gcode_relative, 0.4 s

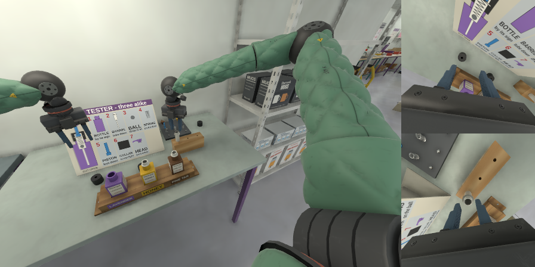R 723 -182 162, 0 0 -100, -64 -77 0, 34. L 719 204 212, 0 0 -100, 34 -94 0, 54. Base. Camera 143 -38 540, 73 -36 -58, -44 -90 0

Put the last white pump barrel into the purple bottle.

T1 G91 G1 X0.4 Y1.2 Z-14.7
